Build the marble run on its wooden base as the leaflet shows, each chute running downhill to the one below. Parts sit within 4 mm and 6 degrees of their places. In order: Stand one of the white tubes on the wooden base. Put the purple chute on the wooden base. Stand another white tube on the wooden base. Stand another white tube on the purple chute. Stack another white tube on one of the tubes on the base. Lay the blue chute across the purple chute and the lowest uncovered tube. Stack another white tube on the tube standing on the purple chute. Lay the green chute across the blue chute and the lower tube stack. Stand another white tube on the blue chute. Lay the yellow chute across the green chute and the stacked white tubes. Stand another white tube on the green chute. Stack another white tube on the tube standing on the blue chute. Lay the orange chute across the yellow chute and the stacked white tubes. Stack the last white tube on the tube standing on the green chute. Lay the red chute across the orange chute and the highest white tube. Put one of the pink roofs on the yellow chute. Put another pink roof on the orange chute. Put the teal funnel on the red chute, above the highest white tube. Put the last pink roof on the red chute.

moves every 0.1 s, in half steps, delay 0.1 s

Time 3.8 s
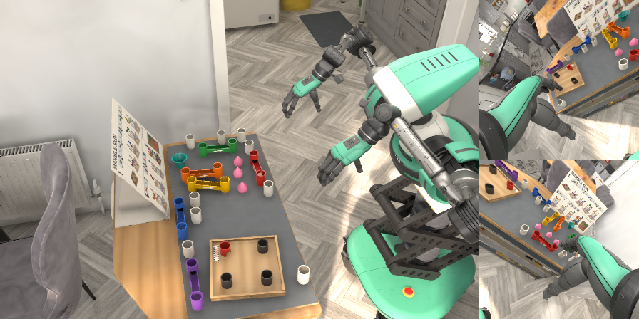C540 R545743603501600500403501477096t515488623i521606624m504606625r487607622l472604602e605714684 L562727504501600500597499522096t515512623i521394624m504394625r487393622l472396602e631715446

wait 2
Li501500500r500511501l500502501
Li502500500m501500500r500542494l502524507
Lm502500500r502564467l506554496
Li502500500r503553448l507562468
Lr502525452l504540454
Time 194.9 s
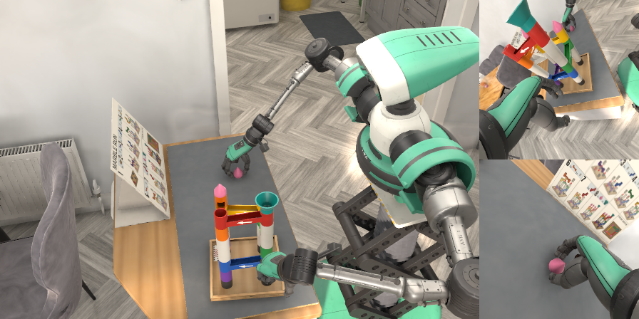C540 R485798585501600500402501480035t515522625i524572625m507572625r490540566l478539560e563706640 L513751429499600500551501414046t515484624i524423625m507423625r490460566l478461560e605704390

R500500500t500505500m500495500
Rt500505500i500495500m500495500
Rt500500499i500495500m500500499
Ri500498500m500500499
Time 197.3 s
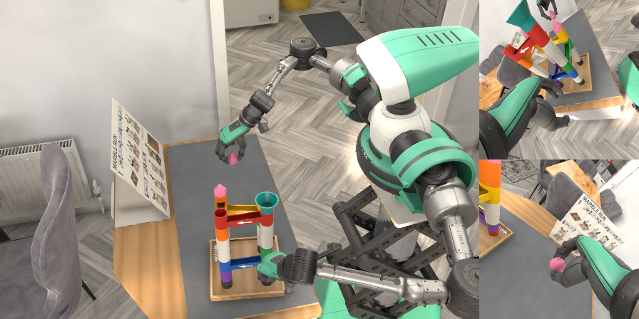C540 R483745543501600500402501480027t515526624i524567625m507569625r490543556l478541551e541698627 L513751429499600500551501414046t515484624i524423625m507423625r490460566l478461560e605704390

R493432403e430464429
R493434403
R494436400
R493438398
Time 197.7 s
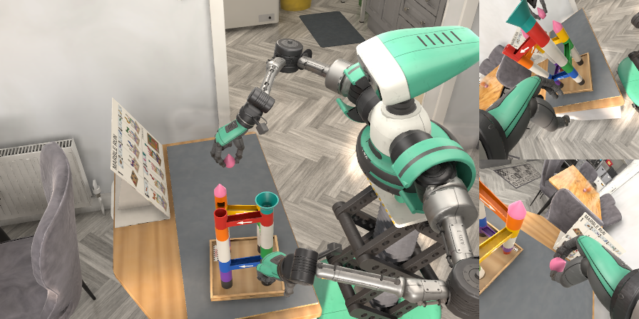C540 R482732523501600501402501480027t515526624i524567625m507569625r490543556l478541551e527691611 L513751429499600500551501414046t515484624i524423625m507423625r490460566l478461560e605704390

R493440398
R493442398e462464401
R495442398e471464402
R495444396e479462395
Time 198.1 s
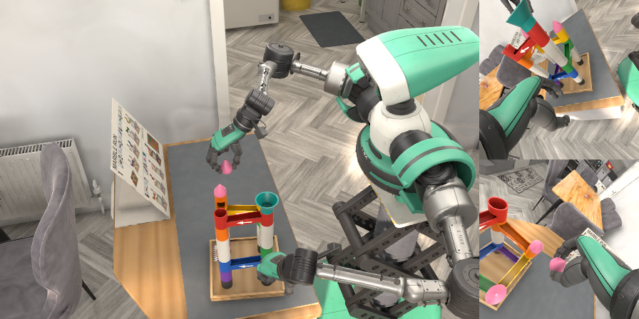C540 R480720502501600501402501480027t515526624i524567625m507569625r490543556l478541551e519684591 L513751429499600500551501414046t515484624i524423625m507423625r490460566l478461560e605704390

R494448394e488466394
R493450392499500503500
R494454394
R494460394
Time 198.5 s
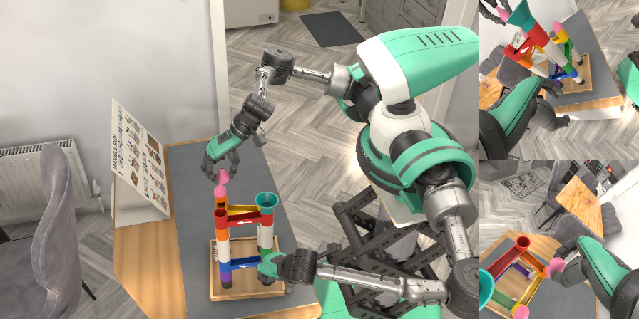C540 R480710480501600501402501480027t515526624i524567625m507569625r490543556l478541551e518678568 L514751429499600500551501414046t515484624i524423625m507423625r490460566l478461560e605704390

R494470400
R495496419
R494516443
R496528470
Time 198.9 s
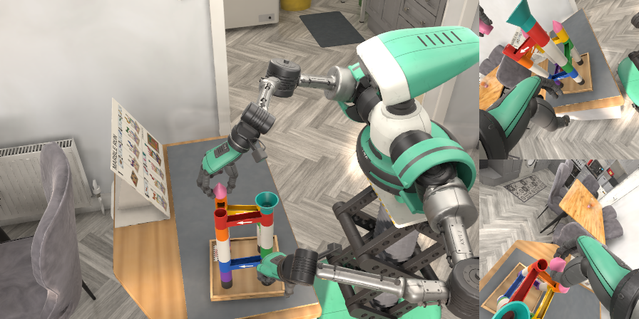C540 R479708463501600501402501480027t515526624i524567625m507569625r490543556l478541551e522678550 L514751429499600500551501414046t515484624i524423625m507423625r490460566l478461560e605704390

R497526491e499506498
hold
Rt502525492m499485494l500501500
hold
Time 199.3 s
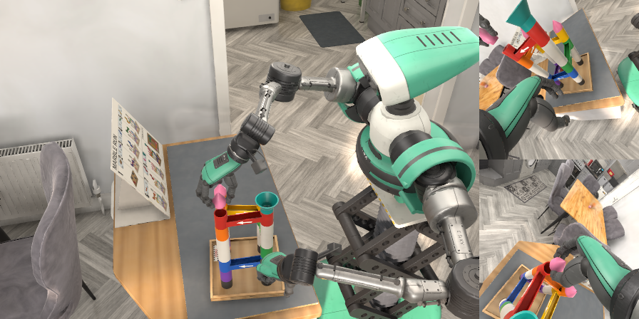C540 R478711462501600500402501480027t515526624i524566625m507569625r490543556l478541551e522678550 L513751429499600500551501414046t515484624i524423625m507423625r490460566l478461560e605704390

R500500500
R500502500
R500512500
R502520499
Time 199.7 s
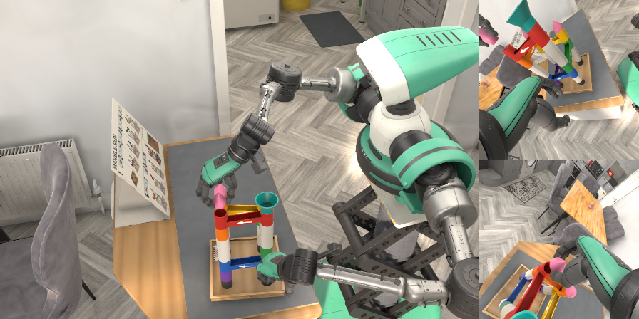C540 R479712462501600500402501480027t515526624i524566625m506568625r490543556l478542551e521679550 L513751429499600501551501414046t515484624i524423625m507423625r490460566l478461560e605704390

R502526499
R502524499
R500522500
R500518500
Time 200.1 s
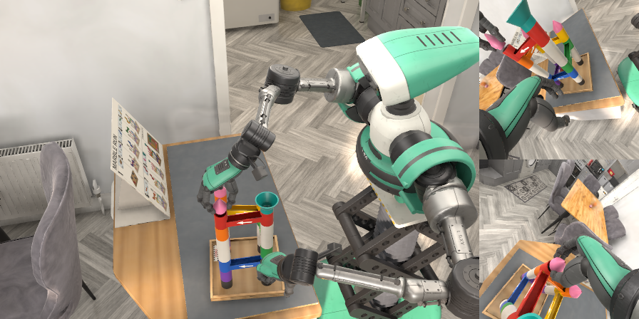C540 R479717462501600500402501480027t515526624i524566625m506568625r490543556l478542551e521681550 L513751429499600501551501414046t515484624i524423625m507423625r490460566l478461560e605704390

R500514500
R500512500
R500512500
R502510499
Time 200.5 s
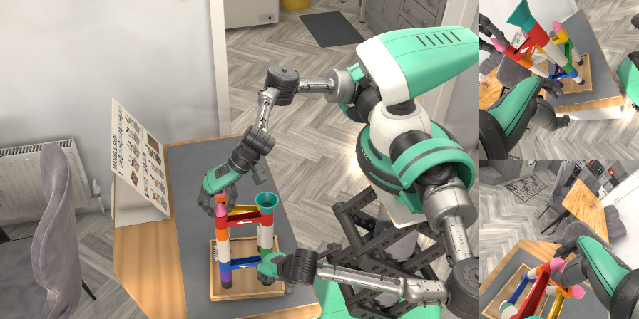C540 R479720462500600500402501480027t515526624i524566625m506568625r490543556l478542551e520682550 L513751429499600501551501414046t515484624i524423625m507423625r490460566l478461560e605704390

R502506499
hold
R500506500500500500500
hold
Rt501519495i499491498m500489496
R500504500t500507499i500497499m500496499
R500502500t500499500i500501500m500501500
Rt500499500m500501500
R502502499t500499500i500502500m500502500
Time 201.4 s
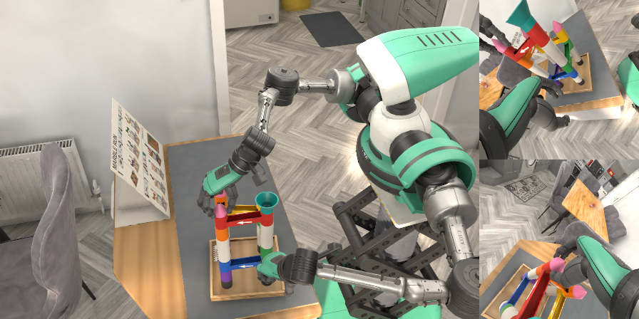C540 R479720462500600500402500480029t515524625i524567625m506570625r490543556l478542551e520683551 L514751429499600501551501414046t515484624i524423625m507423625r490460566l478461560e605704390

R502500499t500498500i500503500m500502500
R502496499t500494500i500506500m500506500r500499501l500499501
R500486500t500493500i500507500m500507500r500497503
R501476502m500505500r500498506l501498505
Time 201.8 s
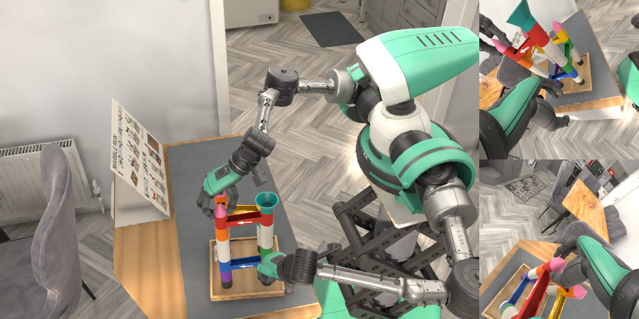C540 R479720461500600500402500480037t515521625i524572625m506574625r490542556l478541551e520682550 L513751429499600501551501414046t515484624i524423625m507423625r490460566l478461560e605704390

R504466511t500498500m500501500r500499504l501499504
R507464525t500499500i500502500m501500500r500500503l500500505
R511470554m501500500r500500502l500499504e492482554
R516484579m500501500r500500502l501499504e488488585
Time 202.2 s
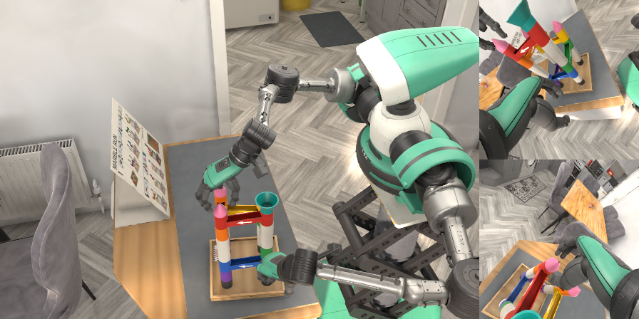C540 R480714465500600500402500480045t515517625i524576625m507577625r490540562l478540556e520679555 L513751429499600501551501414046t515484624i524423625m507423625r490460566l478461560e605704390

R522496598r500500502e488498602
R524500604r500500502e494502608
R525506606r500500502
R525508606r500500502
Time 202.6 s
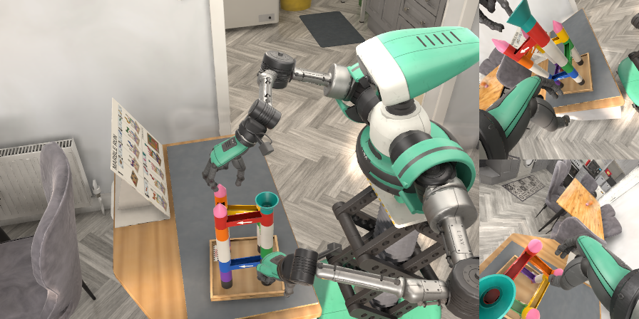C540 R483713484499600500402499480046t515517625i524577625m506578625r490540564l479539559e518679577 L513750429499600501551501414046t515484624i524423625m507423625r490460566l478461560e605704390

R525514606
R525514606
R523518606e531518604
R525518606e541512602
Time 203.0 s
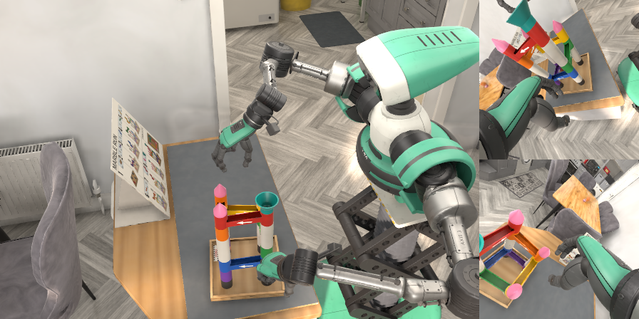C540 R488715505499600500402499480046t515517625i524577625m506578625r490540566l479539560e522683598 L513751429499600501551501414046t515484624i524423625m507423625r490460566l478461560e605704390

R524522602
R524524596
R518526581
R514524563
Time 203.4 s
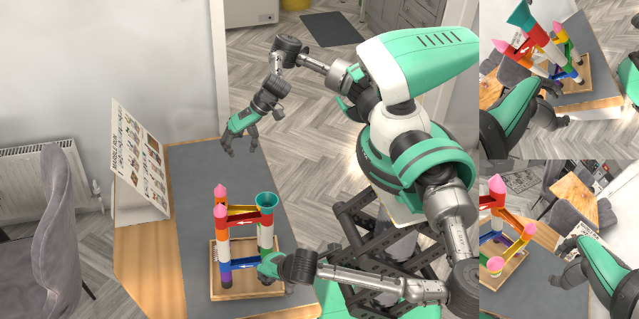C540 R493720526499600500402499481046t515517625i524577625m506578625r490540566l479539560e532688616 L514751429499600501551501414046t515484624i524423625m507423625r490460566l478461560e605704390

R508522540
R506518521
hold
R501504502
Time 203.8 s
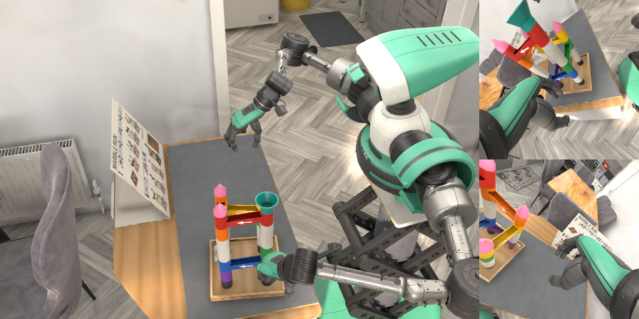C540 R494724533500600500402500480046t515517625i524577625m506578625r490540566l479539560e536690622 L514750429499600501551501414046t515484624i524423625m507423625r490460566l478461560e605704390

hold
hold
hold
hold
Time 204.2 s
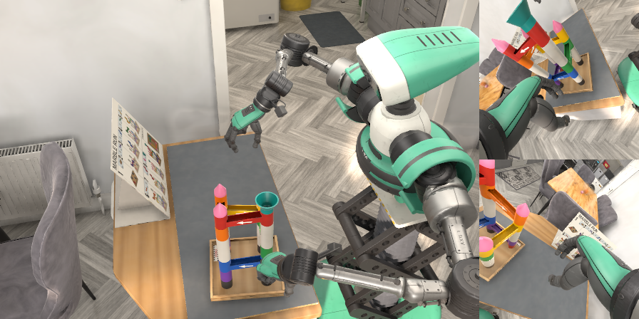C540 R494724533500600500402500480046t515517625i524577625m506578625r490540566l479539560e536690622 L513751429499600500551501414046t515484624i524423625m507423625r490460566l478461560e605704390

hold
hold
hold
hold
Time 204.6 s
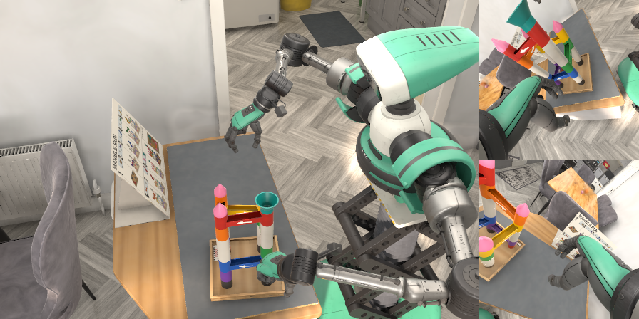C540 R494724533500600500402500480046t515517625i524577625m506578625r490540566l479539560e536690622 L513751429499600501551501414046t515484624i524423625m507423625r490460566l478461560e605704390

done
